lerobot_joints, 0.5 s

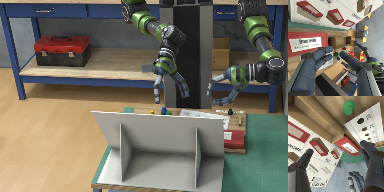R joints -27 -10 106 -49 -63 -84, 516 -92 155, 48 16 -86, -61 76 -20, 120, tips 0 -69 146, 12 68 146, -12 68 146. L joints 5 26 54 84 -102 70, 597 56 191, 1 -74 -68, -22 -66 72, 16, tips 0 17 145, 12 -16 146, -12 -16 146. Torso joints 816. Base. Camera 2076 -109 1074, -86 -5 -50, -2 100 -7
{"right_j1.pos": -27.4, "right_j2.pos": -9.7, "right_j3.pos": 106.2, "right_j4.pos": -49.2, "right_j5.pos": -63.4, "right_j6.pos": -83.8, "right_grip.pos": 95, "right_thumb_x.pos": 0.0, "right_thumb_y.pos": -68.6, "right_thumb_z.pos": 145.6, "right_index_x.pos": 11.5, "right_index_y.pos": 68.2, "right_index_z.pos": 146.5, "right_middle_x.pos": -11.5, "right_middle_y.pos": 68.2, "right_middle_z.pos": 146.5, "left_j1.pos": 5.0, "left_j2.pos": 26.3, "left_j3.pos": 53.8, "left_j4.pos": 84.5, "left_j5.pos": -101.9, "left_j6.pos": 69.6, "left_grip.pos": 12, "left_thumb_x.pos": 0.0, "left_thumb_y.pos": 17.1, "left_thumb_z.pos": 145.1, "left_index_x.pos": 11.5, "left_index_y.pos": -15.6, "left_index_z.pos": 146.4, "left_middle_x.pos": -11.5, "left_middle_y.pos": -15.6, "left_middle_z.pos": 146.4, "t1.pos": 815.8, "forward.pos": 0.0, "left.pos": 0.0, "turn_left.pos": 0.0}

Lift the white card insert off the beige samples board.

{"right_j1.pos": -35.6, "right_j2.pos": -3.3, "right_j3.pos": 101.0, "right_j4.pos": -44.5, "right_j5.pos": -70.6, "right_j6.pos": -105.7, "right_grip.pos": 95, "right_thumb_x.pos": 0.0, "right_thumb_y.pos": -68.8, "right_thumb_z.pos": 145.6, "right_index_x.pos": 11.5, "right_index_y.pos": 67.6, "right_index_z.pos": 146.3, "right_middle_x.pos": -11.5, "right_middle_y.pos": 67.6, "right_middle_z.pos": 146.3, "left_j1.pos": 4.9, "left_j2.pos": 25.9, "left_j3.pos": 53.3, "left_j4.pos": 97.3, "left_j5.pos": -100.0, "left_j6.pos": 75.7, "left_grip.pos": 13, "left_thumb_x.pos": 0.0, "left_thumb_y.pos": 17.0, "left_thumb_z.pos": 145.2, "left_index_x.pos": 11.5, "left_index_y.pos": -16.0, "left_index_z.pos": 146.3, "left_middle_x.pos": -11.5, "left_middle_y.pos": -16.0, "left_middle_z.pos": 146.3, "t1.pos": 815.8, "forward.pos": 0.2, "left.pos": -0.1, "turn_left.pos": 0.0}
